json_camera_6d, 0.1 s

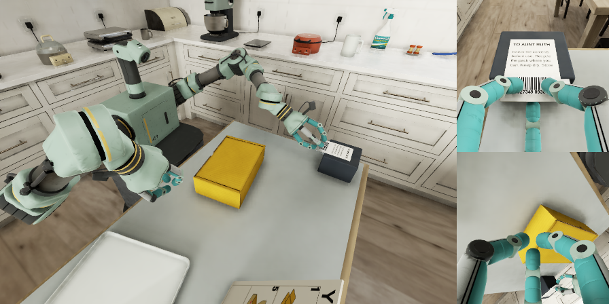R -144 74 498, 20 40 89, 36 -88 32, 10, tips 0 -13 147, 11 6 146, -11 7 146. L 331 -34 751, 74 67 -6, -27 22 -94, 25, tips 0 20 147, 18 -11 147, -18 -10 147. Base. Camera 555, -1 -76 -64
{"right": {"position": [-0.144, 0.074, 0.498], "rotation": [-0.911, -0.262, 0.320, 0.363, -0.877, 0.315], "gripper": 0.010, "thumb": [0.000, -0.013, 0.147], "index": [0.011, 0.006, 0.146], "middle": [-0.011, 0.007, 0.146]}, "left": {"position": [0.331, -0.034, 0.751], "rotation": [0.614, -0.713, -0.340, -0.270, 0.215, -0.939], "gripper": 0.025, "thumb": [0.000, 0.020, 0.147], "index": [0.018, -0.011, 0.147], "middle": [-0.018, -0.010, 0.147]}, "base": [0.000, 0.000, 0.000]}

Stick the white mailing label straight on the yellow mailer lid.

{"right": {"position": [-0.144, 0.075, 0.498], "rotation": [-0.911, -0.262, 0.320, 0.363, -0.877, 0.315], "gripper": 0.010, "thumb": [0.000, -0.013, 0.146], "index": [0.012, 0.006, 0.146], "middle": [-0.012, 0.007, 0.147]}, "left": {"position": [0.332, -0.032, 0.750], "rotation": [0.612, -0.714, -0.340, -0.271, 0.215, -0.938], "gripper": 0.011, "thumb": [0.000, 0.013, 0.144], "index": [0.008, -0.005, 0.143], "middle": [-0.008, -0.005, 0.143]}, "base": [0.000, 0.000, 0.000]}
